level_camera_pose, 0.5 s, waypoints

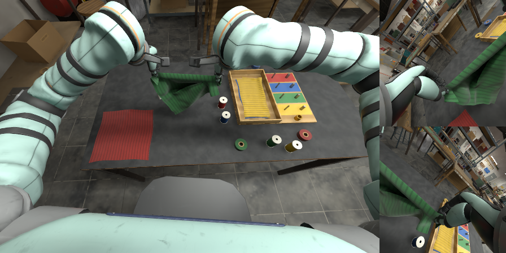R 86 320 332, 0 100 0, 15 0 99, 0, tips 12 33 105, 18 43 106, 3 40 106. L -112 321 347, 0 100 1, -4 1 -100, 0, tips 14 -40 102, 17 -48 104, 3 -41 105. Base. Camera 583, -1 90 44, 100 1 0
R521580333500600500515500599000t500500500i500500500m500500500 L472580337500600501496501400000t500500500i500500500m500500500 B500500500

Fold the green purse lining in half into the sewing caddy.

R522580333500600500515500599000t505537478i497476486m502486491 L472580337500600500497500400000t504474483i500520490m501511494
